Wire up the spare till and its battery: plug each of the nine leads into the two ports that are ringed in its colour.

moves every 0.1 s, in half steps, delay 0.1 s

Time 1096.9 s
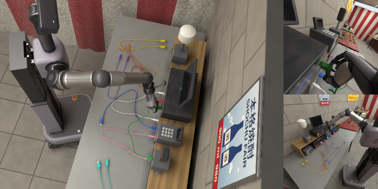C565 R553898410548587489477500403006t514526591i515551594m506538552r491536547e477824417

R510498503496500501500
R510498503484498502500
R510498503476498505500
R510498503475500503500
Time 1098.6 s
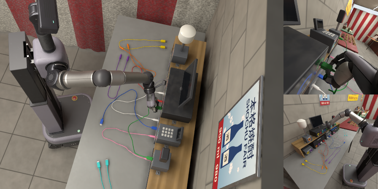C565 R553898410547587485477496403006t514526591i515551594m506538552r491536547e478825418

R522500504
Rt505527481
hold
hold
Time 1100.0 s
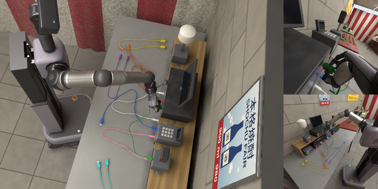C565 R556898411547587485478496403009t516524591i515553594m506538552r491536547e478825419

Rt499493500i499509498m500499504r500499504
Rt498496499i499506498m500499505
Rr500499504
Rm499500505r500499504
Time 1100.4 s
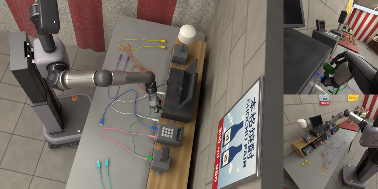C565 R556898411547587486478496403017t515519591i514560592m506537555r491535550e478825419

R496498501m499500505r500499504
R488500501i500499500r500499504
R480500500m500499503
R472502498
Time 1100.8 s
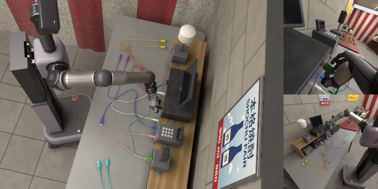C565 R556898411547587485478496403017t514519590i514560592m505537561r491534554e478825419

R472502498
R477502499
hold
hold
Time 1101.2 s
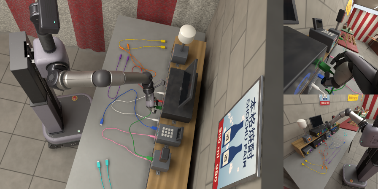C565 R552898410547587486478496403017t514519590i514559592m505536563r491534555e476823417

hold
hold
R500502503
R498506504t500504500i500496500
Rt501505500i501495500
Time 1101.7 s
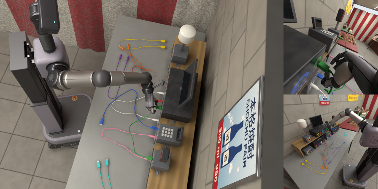C565 R551899410547587486478496403016t514519590i514559592m505536563r491534555e476823417

R498504504i501495500
Rt500498500i501495500
Ri500495500
Ri500495500
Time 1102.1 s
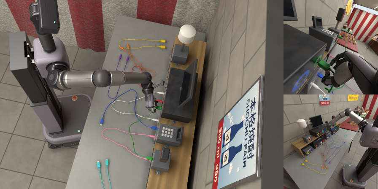C565 R551900411547587485478496403012t514520590i515552592m505536563r491534555e477823417

Ri501495500
Ri501495500
Ri501495500
Ri500495499
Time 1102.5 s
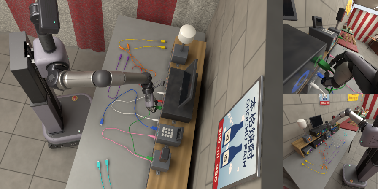C565 R551900410547587485478496403010t514519590i516548592m505536563r491534555e477823417

Rt500501500i500499499
Rt500505499i500497497m500500498r500500499
Rt500506499i501496497m500500497r500500497
Rt500504499i501497498
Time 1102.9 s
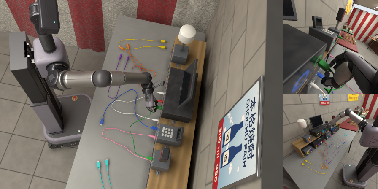C565 R551900410547587486478496403008t514521590i516546591m505536562r491534555e477823417

Ri501495498m500500497
Rm500500497r500500498
Ri501494497r500500498
Rt501503498m500500497r500500498
Rr500500498
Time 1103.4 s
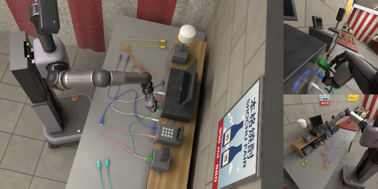C565 R551900411547587486478496403007t514522591i516547592m505536557r491534551e477823417

Rt501504498i501492496m500500497r500501498
R502494499t501508496i502489493r500501498
R502490496t501511495i502487492m500501498r500501498
R506490498t501512494i503485490
R509492499t502514492i504483488r500501499
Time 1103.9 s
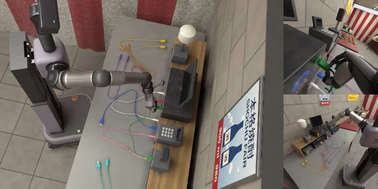C565 R551899411547587486478496403006t513523592i515547593m505537554r491535548e477823417

R511494502509500499500t503514491m500501499r500501499
R511496502515500497500
R510496500515500497500
hold
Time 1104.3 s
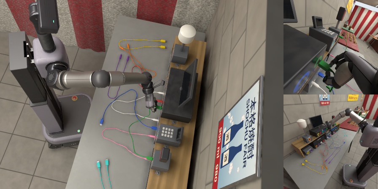C565 R552899411548587489478500402007t512523592i515548593m505538553r491536547e476823416

R509498499496500501500
R509498499484500502500
R509498499475500503500
R510498500475500503500
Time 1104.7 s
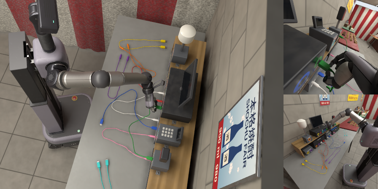C565 R552898411547587488478498402007t512524592i515548593m505538553r491536547e476823416

R509498499481500501500
hold
R509500496503502498500
R509500496513502498500
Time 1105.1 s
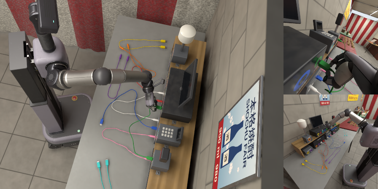C565 R552898411546586480478489403007t512524591i515548594m505538553r491536547e478824420

hold
R509498496509500499500
R509498499
hold
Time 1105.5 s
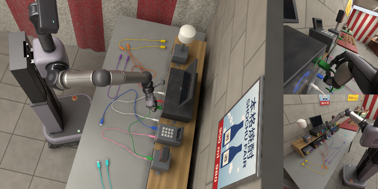C565 R552898411547587485478495403007t512524591i515548594m505538553r491536547e477824418

R509498499502500499500
hold
hold
R513498501
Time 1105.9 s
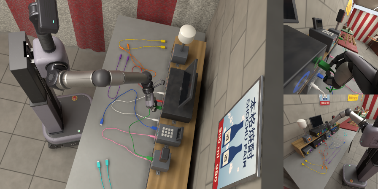C565 R552898411547587485478496403007t512524592i515548594m505538553r491536547e477824417

R517498500
R521498502
R524498502
Rt506514491
hold
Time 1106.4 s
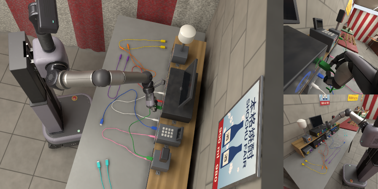C565 R553898411547587485478496403007t511524591i515549594m505538553r491536547e477824418

hold
hold
hold
hold
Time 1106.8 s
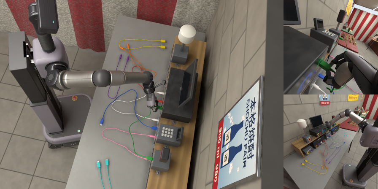C565 R553898411547587486478496403007t512524591i515549594m505538553r491536547e478825418

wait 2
R518500497
R520500493502500499500
R521498495509500499500
R522498499515500497500t504514492
R520496500515500497500
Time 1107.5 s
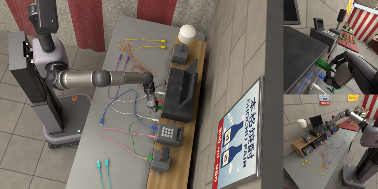C565 R553898410547587488478499403006t511525591i515549594m505538553r491536547e477825417

hold
R514498502496500501500
R514500499484500502500
R513500498477498502500
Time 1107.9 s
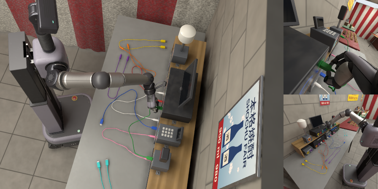C565 R554898410547587489477500403006t511525591i515549594m505538553r491536547e477825416

R514502495475498503500
R512502493480498503500
R514502495488500501500
R514500495502500499500
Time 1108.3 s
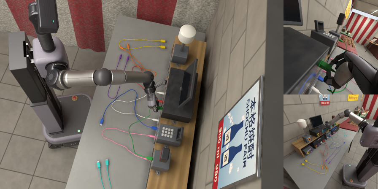C565 R554898410546587480478490403007t512525591i515549594m505538553r491536547e479826420

R513500498513500498500
R514500499515500497500
hold
hold
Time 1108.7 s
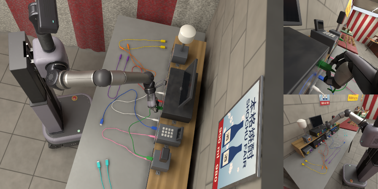C565 R554898410547587484477494403007t511525591i515549594m505538553r491536547e478826419

hold
R504500502
R497498502
R494498502
hold
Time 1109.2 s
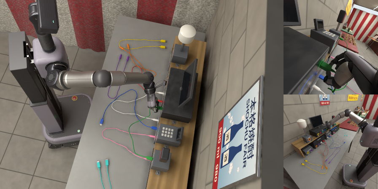C565 R554898410547587485477496403007t511524591i515549594m505538553r491536547e478825418

hold
Rt503512493i504483488
Rt501510494i503484490
Rt500505496i502489493r500501499
hold
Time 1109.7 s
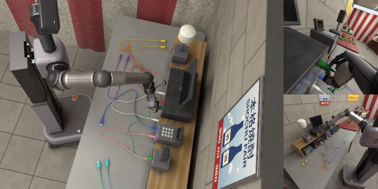C565 R554898410547587485478496403007t513524591i515549594m505538553r491536547e477824417

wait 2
R504498502
R511500505
R516500505
R519500506t501506496i503487492
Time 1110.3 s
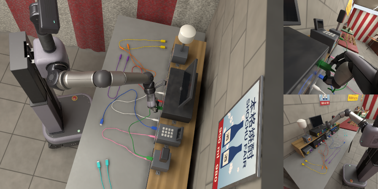C565 R554898410547587485477496403007t512524591i515549593m505538553r491537546e477825417

R518500504t502507496i503485491
R518500504t502509495i503484490
Rt503510494i504482488
Rt503512494i504481487
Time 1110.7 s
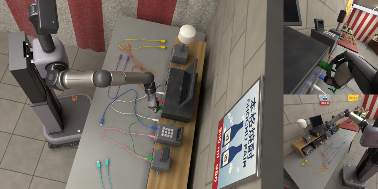C565 R555898410547587485477496403006t511525590i515550594m505538553r491537546e478826418

Ri504480486
hold
R511500505
R502500503
R497498502
R494498502
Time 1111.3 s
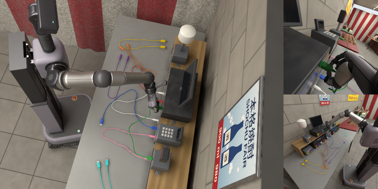C565 R555898410547587485477496403006t510525590i515550594m505538553r491537546e478826418

hold
hold
hold
Rt503511494i504482488
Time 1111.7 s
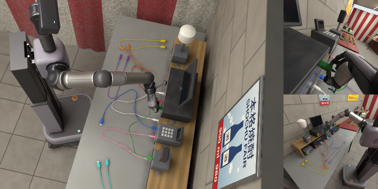C565 R554898410547587485478496403006t512525591i515550594m505538553r491537546e478825418

Rt503506496i503486491
Rt502503498i502491495
Rt500501499i500497498
Rt499499500i499501500
Rt499498500i499502500
Rt499496500i499503500
Rt500495501i500504500
Rt501492501i499511498m500499504r500499504
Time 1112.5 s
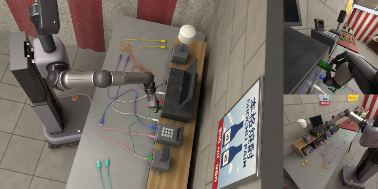C565 R554898410547587485478496403012t511521591i514553594m505538553r491537546e477825418

Rt502496500i499508498m500498506r500497505
R498498501t502499499m500499507r500499505
Ri500501499m500500505r500499505
R497496502m500500504r500499504
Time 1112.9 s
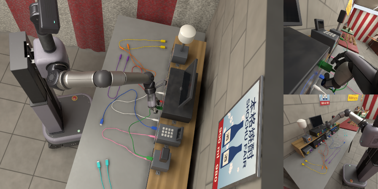C565 R554898410547587485478496403019t513517591i514561592m505536559r491535551e477825418

R485480503t501501500
R469462508r500499502
R437452512e459442485
R407450518e444430481
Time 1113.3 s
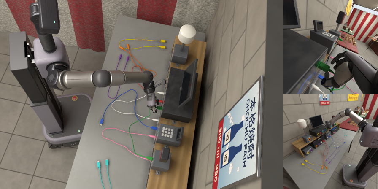C565 R552895411547587485478496403018t514518591i514561591m505536562r491534555e476823417

R380454523500502500500e434424477
R366460523500506500500e431430476
R355480522501522502500e442442488
R345502519501542502500e460460499
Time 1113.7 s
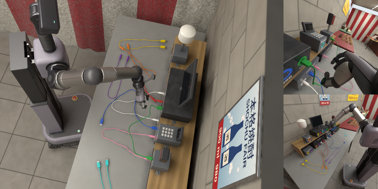C565 R535888414548587485476496403018t514518591i514561591m505536562r491533555e467812414

R339530513501568502500
R334550510503588500500
R333564508503600500500
R333572505503604500500
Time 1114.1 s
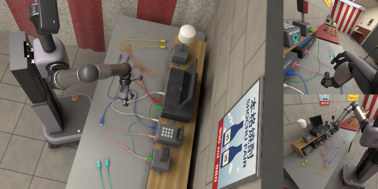C565 R507894416538587469439498420018t514518591i514561591m505536562r491533555e463807415

R345586504500608500500
R364604503500610500500
R394630503500612500500
R421652503502608499500
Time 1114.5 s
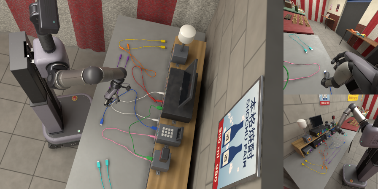C565 R487907416520587455409499459018t514518591i514561591m505536562r491533555e467811415

R442664502502600499500
R451662501502586499500
R460638499500560500500
R467606499500534500500
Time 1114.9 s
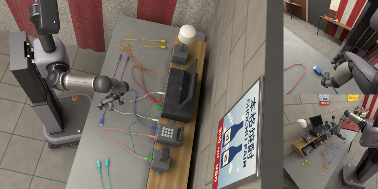C565 R476932416495587452401500510018t514518591i514561591m505536562r491533555e478828412

R478566501
hold
hold
hold
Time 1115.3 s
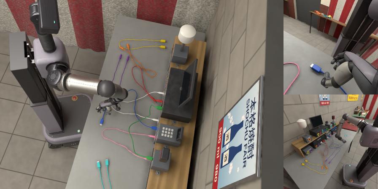C565 R473942416490587452402500520018t514518591i514561591m505536562r491533555e482839411

hold
hold
R495514489
R491530477
R486550463
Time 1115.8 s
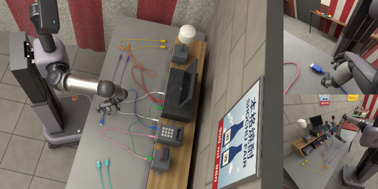C565 R473944416490587452402500520018t514518591i514561591m505536562r491533555e482839411

R488558459
R488558467
R492550479
R495532489
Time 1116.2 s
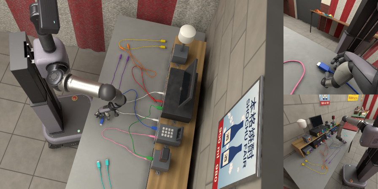C565 R471952410490587453402500520018t514518591i514561591m505536562r491533555e483846409

hold
hold
Rt500503500i500496500
Rt500504500
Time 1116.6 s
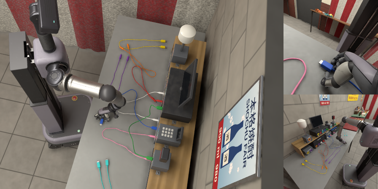C565 R471955409490587452402500520018t514518590i514561591m505536562r491533555e483849409

Ri500496500
Ri501496501
R498502501t500503501i501496501
Ri500496501
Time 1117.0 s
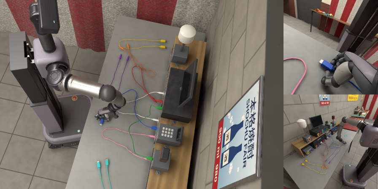C565 R471955409490588453402500520012t515521590i515556591m505536562r491533555e483849409

Rt499503500i500496500
Rt499503500i500495500
Rt499504500
Ri500498500
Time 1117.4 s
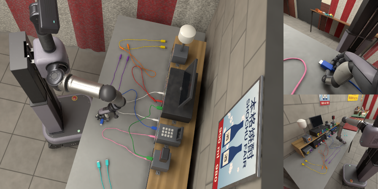C565 R471955409490587453402500520007t515524590i515551591m505536562r491533555e483849409

Rt499502499i500498499
Rt500505498i501494498m500500498r500501498
Rt500509496i502491495m500500497r500500497
Ri502491496
